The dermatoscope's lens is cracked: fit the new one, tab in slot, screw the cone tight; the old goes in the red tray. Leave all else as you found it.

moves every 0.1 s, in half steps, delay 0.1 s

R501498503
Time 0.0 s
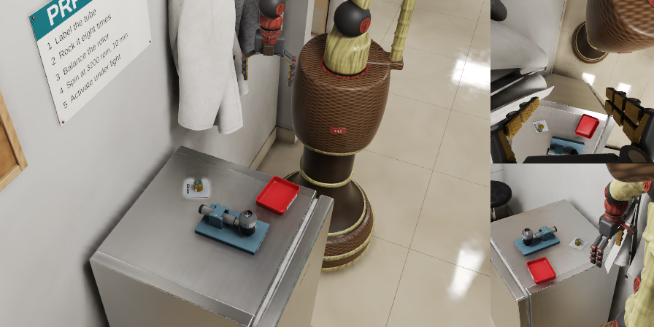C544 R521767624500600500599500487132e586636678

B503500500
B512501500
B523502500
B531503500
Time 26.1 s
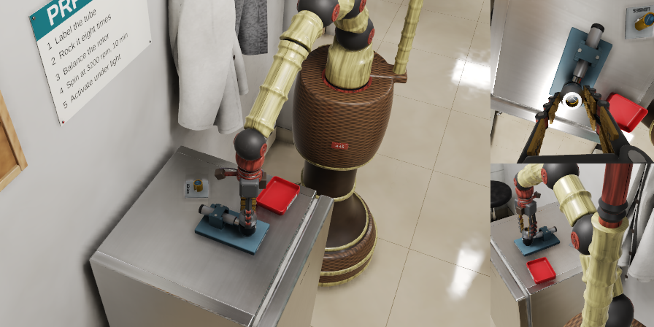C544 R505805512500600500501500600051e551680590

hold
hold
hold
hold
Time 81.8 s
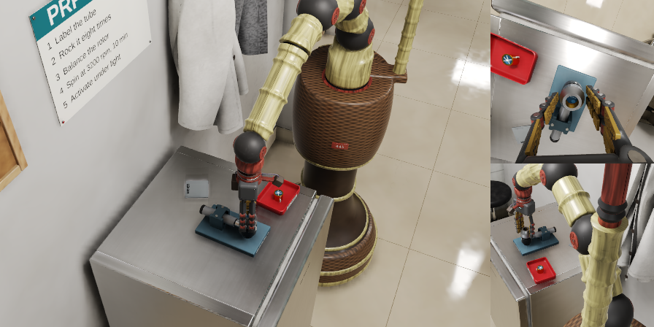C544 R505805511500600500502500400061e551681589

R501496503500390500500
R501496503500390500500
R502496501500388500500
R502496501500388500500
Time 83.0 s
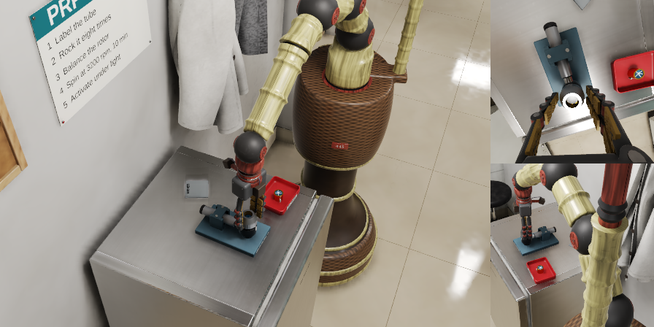C544 R505805511500600500567500574061e551681589

R504496502500388500500
R504496502498388499500
R503496503498388499500
R501496503500390500500
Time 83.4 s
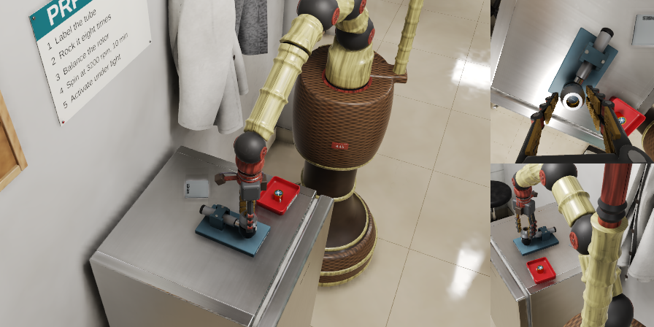C544 R505805510500600500481500598061e551681589

R501496503500396500500
R504496502500434500500
hold
hold
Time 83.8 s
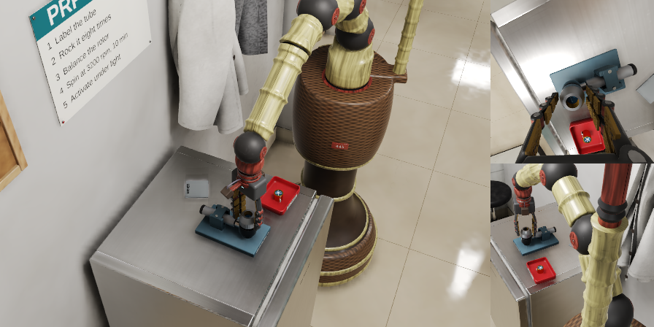C544 R505805511500600500429500570061e551681589

R501496503498500499479
hold
hold
hold
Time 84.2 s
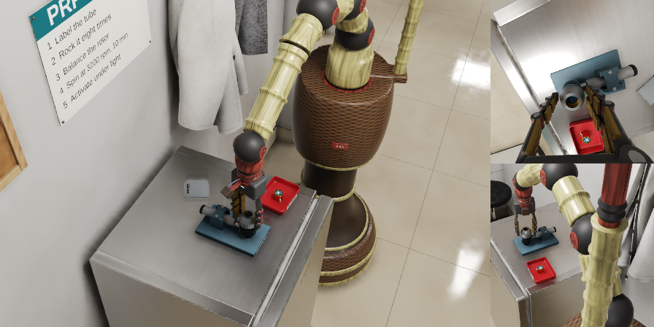C544 R505805511500600500428501570061e551681589

hold
hold
hold
hold
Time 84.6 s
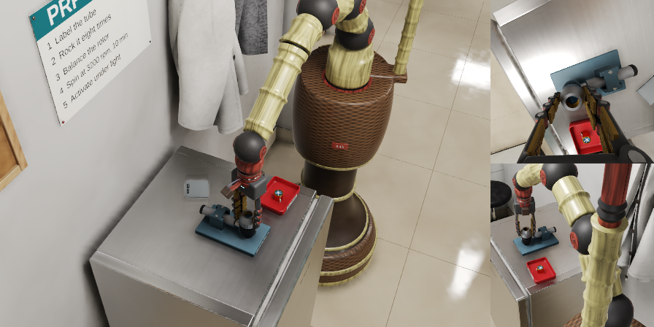C544 R505805511500600500428501570050e551681589

hold
hold
R503496503500508500500
R503496503502546501500
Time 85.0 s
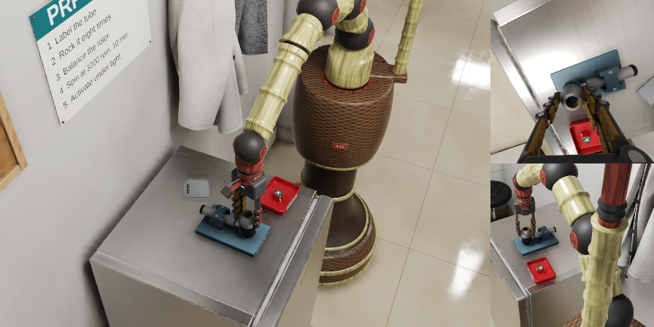C544 R505805511500600500429501570050e551681589

R503496503502588501500
R503496503502608501500
R503496503502610501500
R503496503502612501500
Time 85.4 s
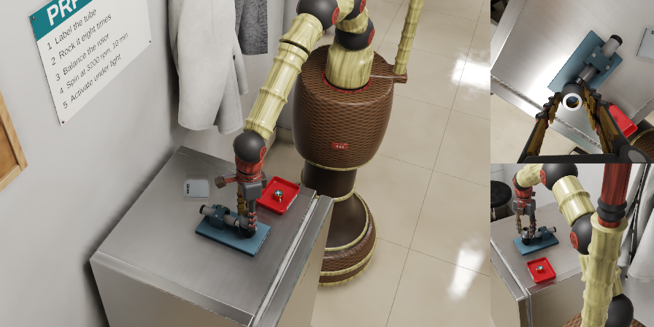C544 R505805511500600499484501599050e551681589

R503496503502612501500
R504496502502612501500
R504496502502612501500
R504496502501612498500
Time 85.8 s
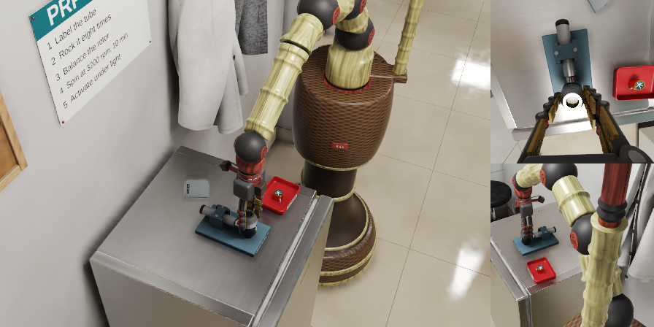C544 R505805511499600499554501584050e551681589

R504496502501610498500
R504496502501610498500
R504496502500612500500
R504496502500612500500
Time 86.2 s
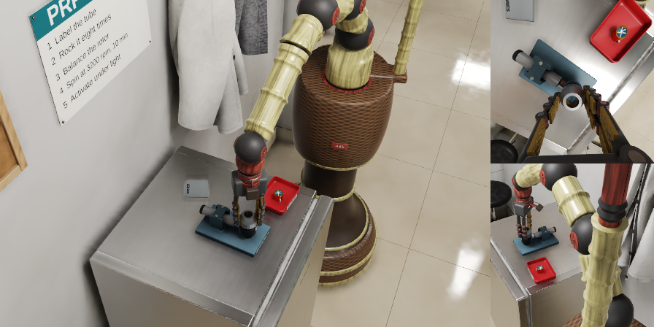C544 R505805511499600500600501508050e551681589

R504496502500612500500
R504496502500612500500
R504496502500612500500
R504496502500612500500
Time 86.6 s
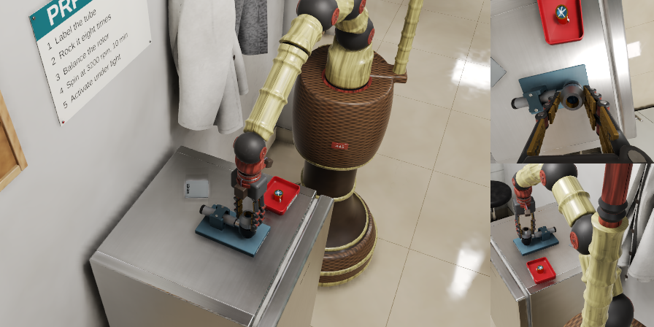C544 R505806511500600500573500431050e551682589

R504496502500612500500
R504496502500612500500
R504496502500612500500
R504496502500612500500
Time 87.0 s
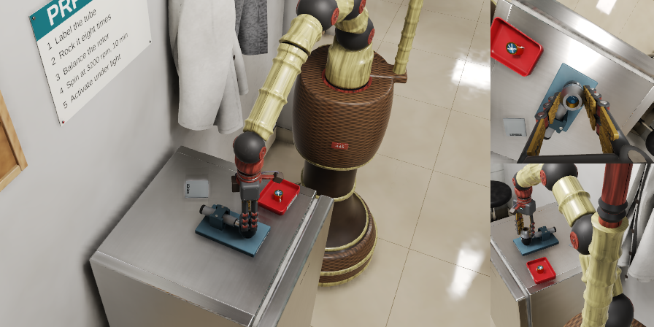C544 R505806511500600500509500400050e551682589

R504496502502612501500
R502496501502612501500
R502496501500610500500
R502496501500610500500
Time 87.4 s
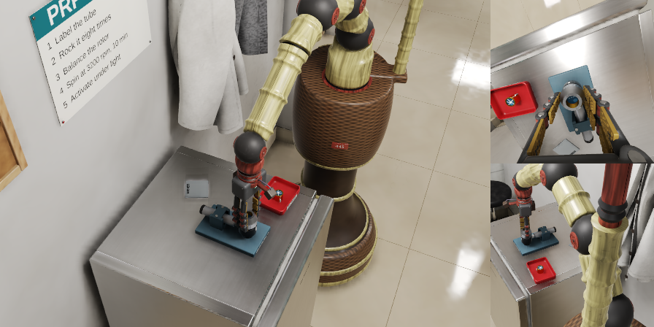C544 R505806511500600500433500426050e551681589

R502496501500612500500
R502496501500612500500
R502496501500604500511
R502496501500566500500
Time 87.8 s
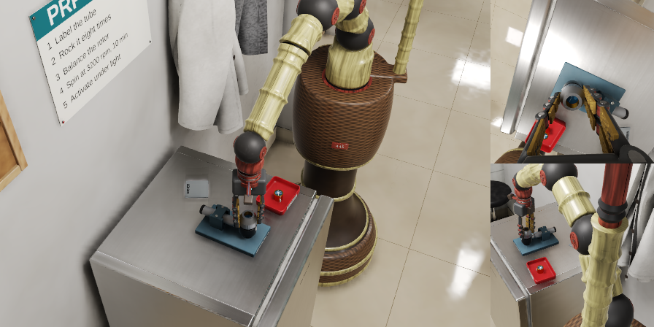C544 R505806511500600500400500509050e551681589

hold
R502496501500504500500
R503496503
hold
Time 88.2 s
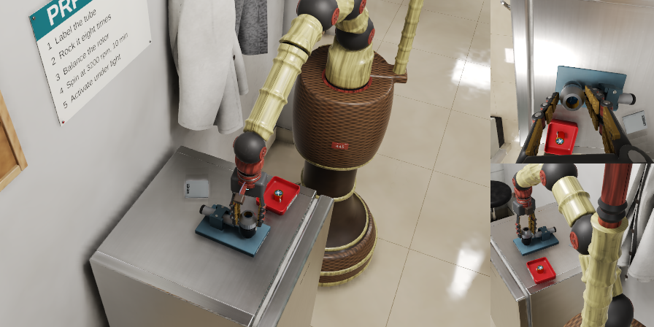C544 R505806510500600500404500529061e551682589

hold
hold
hold
R502496501500454500500
R502496501500408500500
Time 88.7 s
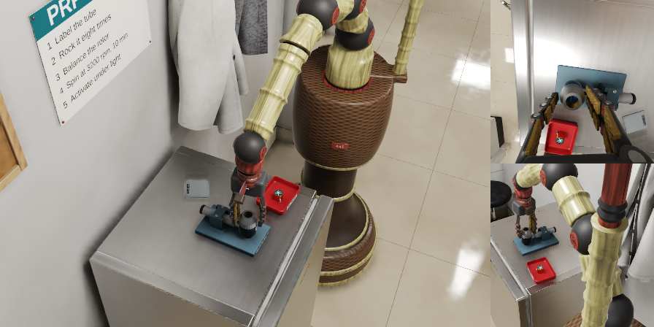C544 R505806511500600500404500529061e551681589

R502496501500390500500
R503496503500388500500
R503496503500388500500
R503496503500388500500
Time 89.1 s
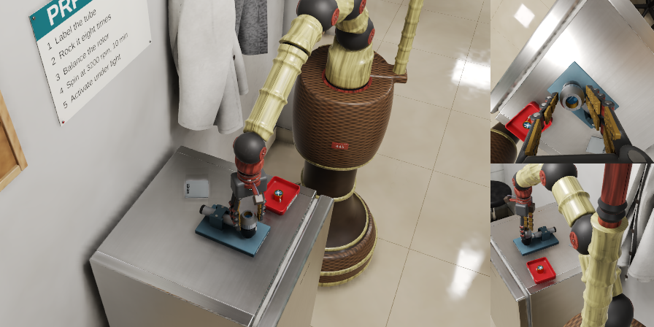C544 R505806510500600500410500456061e551682589

R501496503498388499500
R502496501498388499500
R501496503500390500500
R504496502500390500500
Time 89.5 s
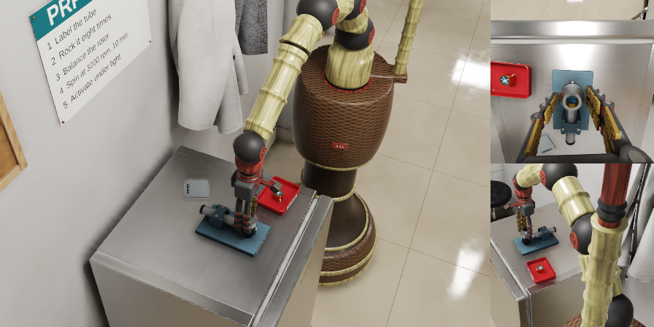C544 R505806511500600500462500407061e551682589

R504496502500388500500
R503496503500388500500
R501496503500390500500
R501496503500390500500
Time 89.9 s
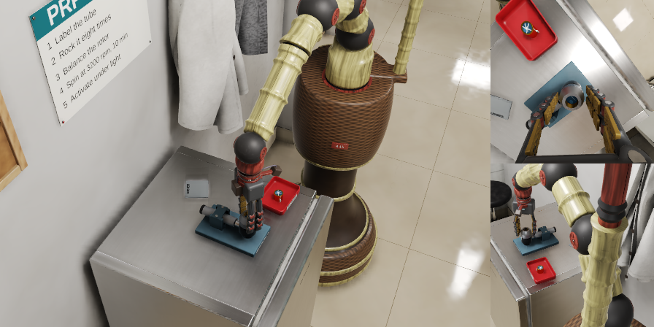C544 R505806511500600500552500414061e551682589

R502496501500388500500
R504496502500388500500
R503496503500388500500
R501496503498388499500
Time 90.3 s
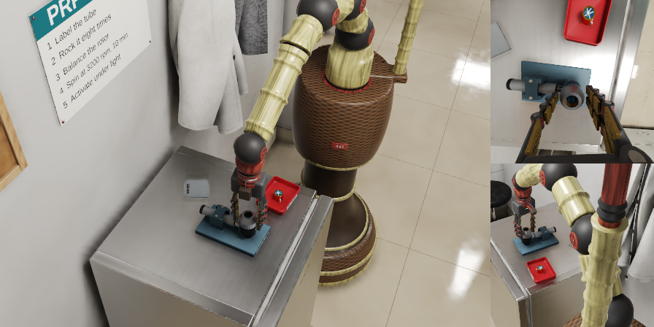C544 R505806510500600500598500480061e551682589

R501496503498390499500
R502496501500390500500
R504496502500388500500
R504496502500388500500
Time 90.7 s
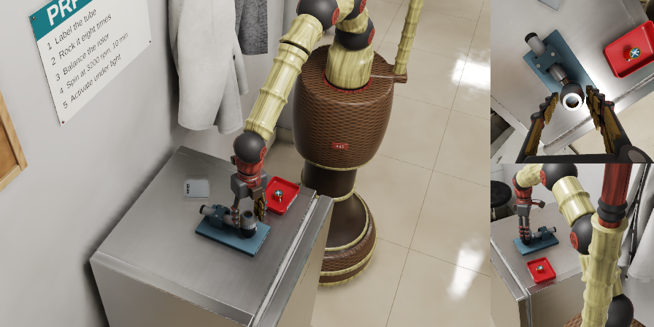C544 R505806511500600500581500558061e551682589

R503496503500390500500
R501496503498390499500
R501496503498388499500
R501496503500388500500
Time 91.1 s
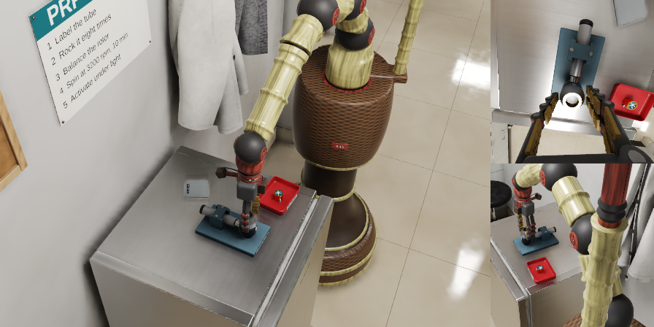C544 R505806511500600500522500597061e551682589

R504496502500388500500
R504496502498396499500
R504496502498436499500
R501496503500476500500
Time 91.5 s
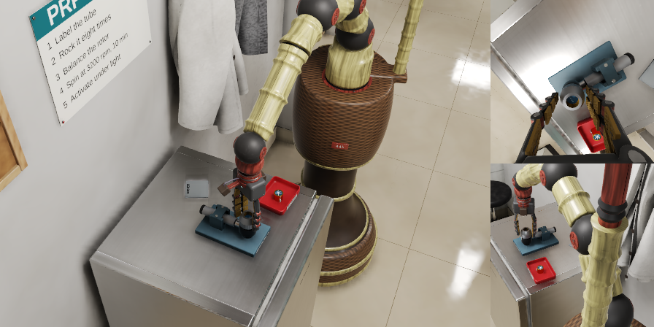C544 R505806511500600500436500577061e551682589

hold
R502496501500500500479
hold
hold
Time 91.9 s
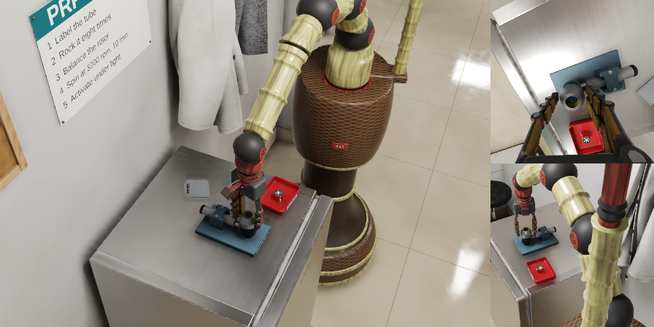C544 R505806511500600500428500570061e551682589

hold
hold
hold
hold
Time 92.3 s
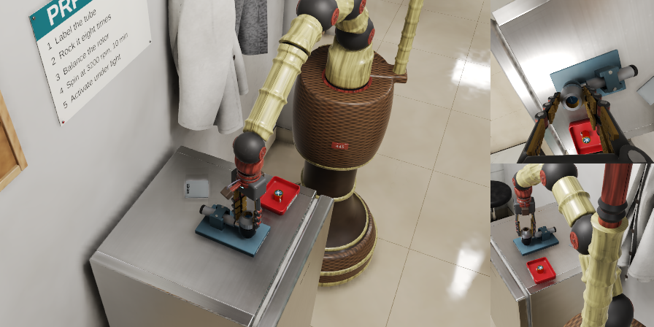C544 R505806511500600500428500570051e550682589

hold
R503498503499508502500
R503498503499546502500
R503498503500588500500
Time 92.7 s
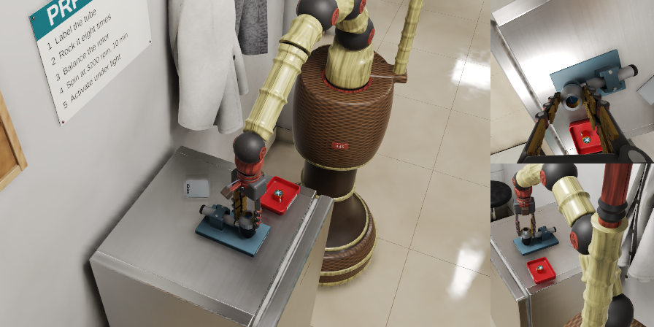C544 R505806511500600500430500571050e551682589

R503498503500608500500
R504498502500612500500
R504498502500612500500
R504498502500612500500
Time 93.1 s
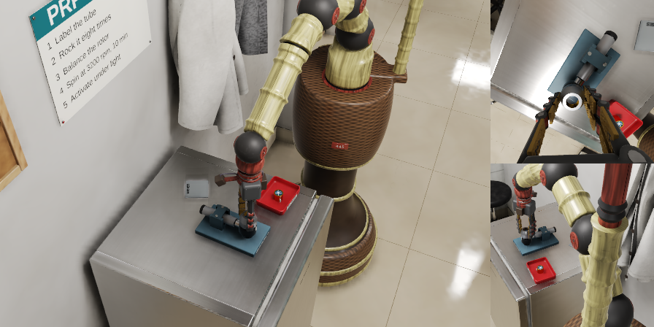C544 R505806511499600499495501600050e551681589

R504498502501612498500
R504498502501612498500
R504498502500610500500
R504496502500610500500
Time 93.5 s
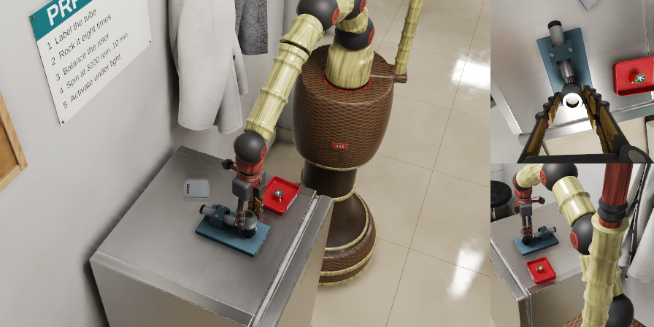C544 R505806511500600500570501571050e551682589

R504496502500612500500
R504496502500612500500
R504496502500612500500
R504496502500612500500
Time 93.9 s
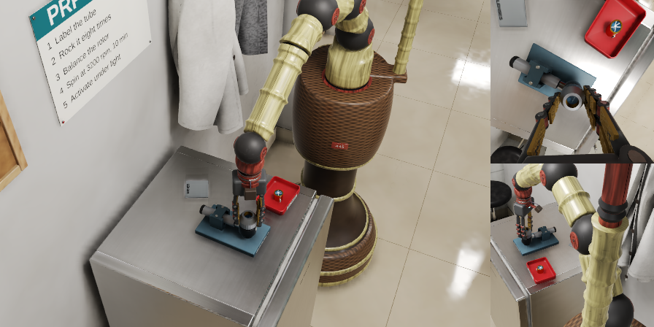C544 R505806511500600500600500507050e551682589

R504496502500612500500
R504496502500612500500
R504496502500612500500
R502496501500612500500
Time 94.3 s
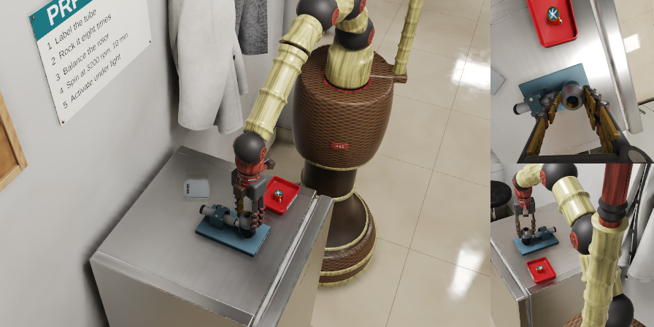C544 R505806511500600500565500424050e551682589

R502496501500610500500
R502496501502610501500
R502496501502612501500
R502496501502612501500
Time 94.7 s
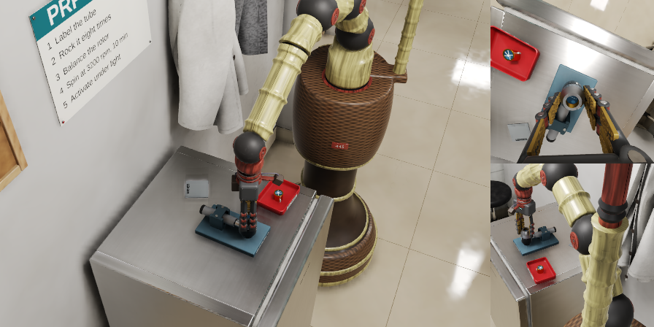C544 R505806511500600500489500401050e550682589

R502496501502612501500
R502496501502612501500
R502496501500612500500
R502496501500612500500
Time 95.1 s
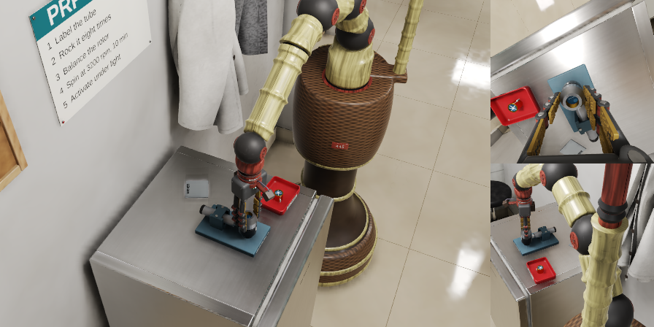C544 R505806511500600500425500433050e551682589

R502496501500612500500
R501496503500604500511
R503496503500564500500
R503496503500524500500
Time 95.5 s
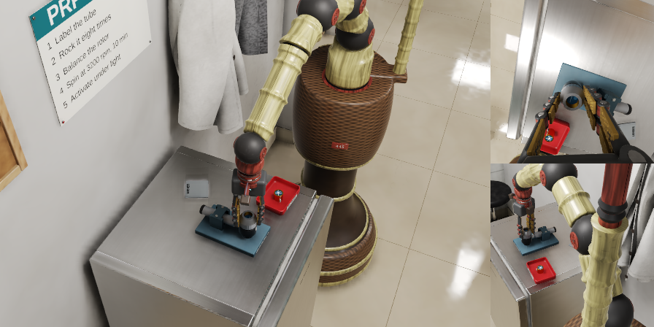C544 R505806511500600500402500518050e551682589

hold
hold
hold
R502496501
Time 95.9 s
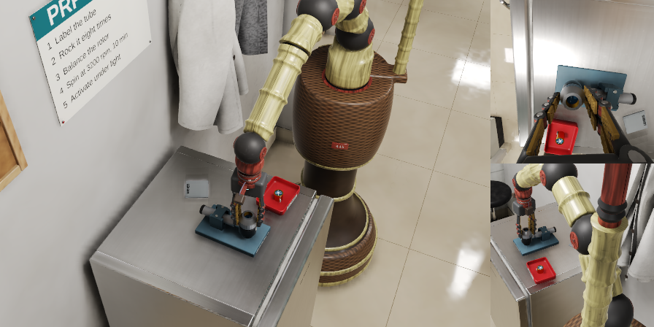C544 R505806511500600500404500529056e551682589

hold
hold
hold
R503496503500460500500
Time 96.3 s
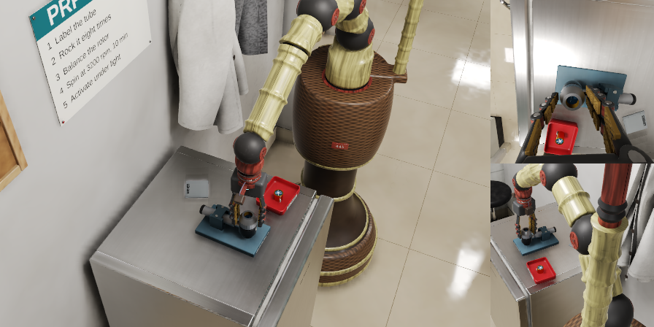C544 R505806510500600500404500528061e551682589

R503496503500420500500
R504496502500404500500
R502496501500404500500
R501496503498404499500
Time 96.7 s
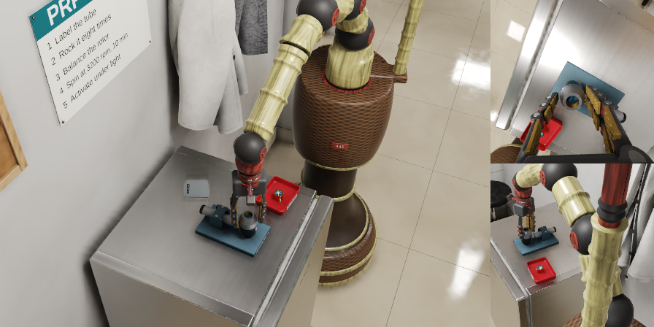C544 R505806511500600500402500482061e551682589

R501496503498404499500
R503496503500404500500
R504496502500402500500
R504496502500402500500
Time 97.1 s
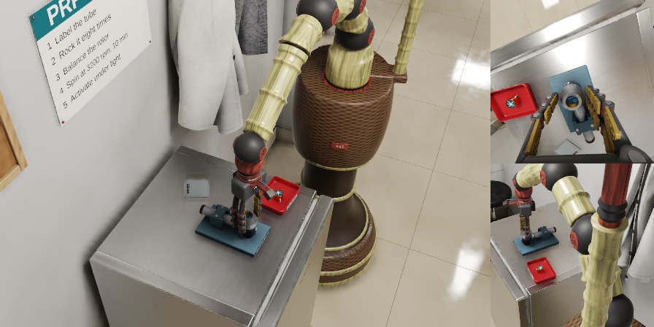C544 R505806511500600500437500422061e551682589

R501496503500404500500
R501496503500404500500
R501496503500404500500
R502496501500404500500
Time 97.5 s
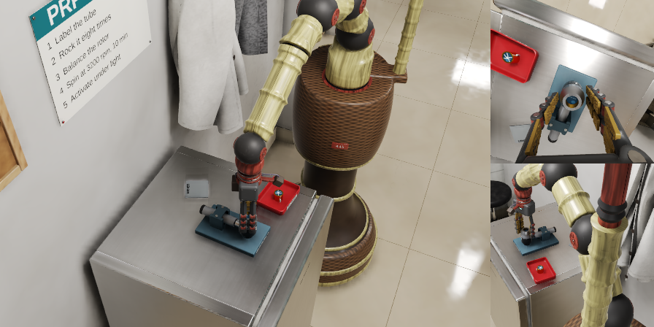C544 R505806511500600500496500400061e551682589

R504496502500410500500
R503496503500444500500
R503496503500480500500
R501496503
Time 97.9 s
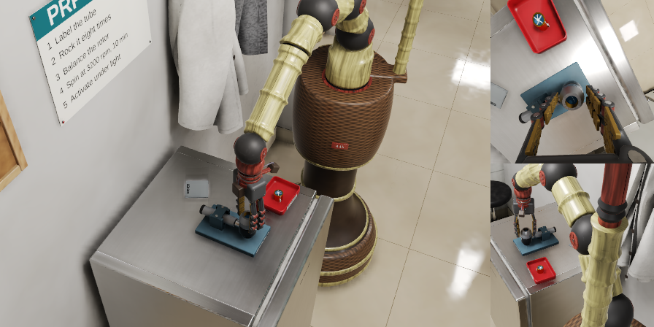C544 R505806511500600501560500420061e551682589

R502496501500500500479
hold
hold
hold
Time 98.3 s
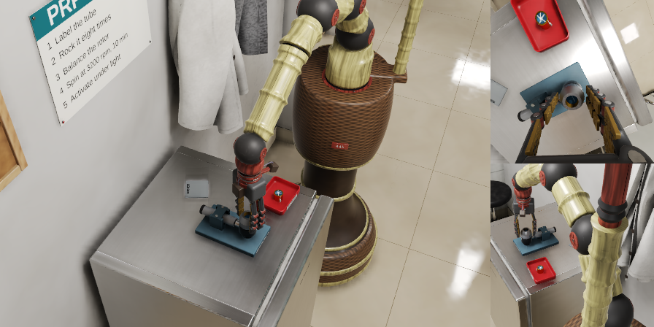C544 R505806510500600501561500421061e551682588

hold
hold
hold
hold
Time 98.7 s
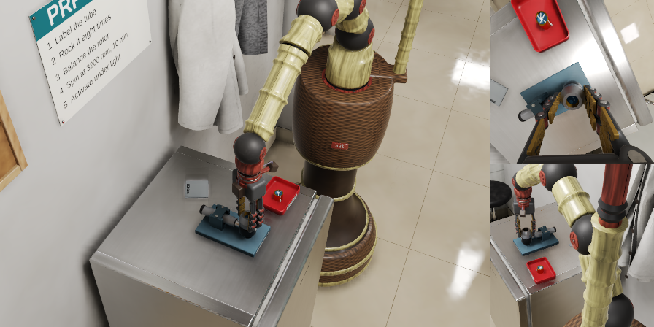C544 R505806511500600501561501421050e551682588

hold
hold
R504498502498506499500
R504498502498540499500
